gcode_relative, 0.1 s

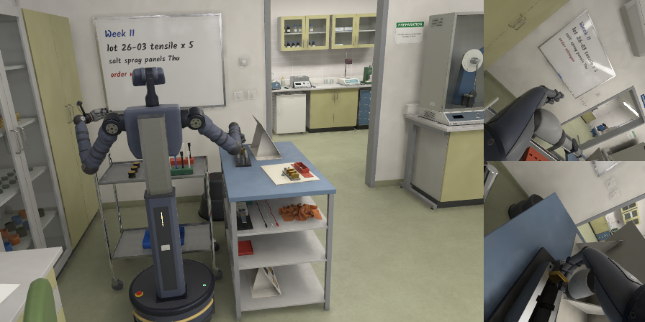R 571 -558 925, -2 -34 -94, 99 -10 1, 4, tips 15 36 124, 23 54 125, 6 55 125, -10 43 56, -22 42 51. L 508 327 1280, 36 -93 8, -93 -35 4, 96, tips 15 12 123, 21 -106 124, 4 -106 125, -13 -107 122, -28 -104 102. Base. Camera -1978 -177 1661, 94 -14 -31, -16 -99 -4

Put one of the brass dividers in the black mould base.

T1 G91 G1 X0.1 Y-0.3 Z-2.2 A0.0 B0.0 C0.0 S0.0
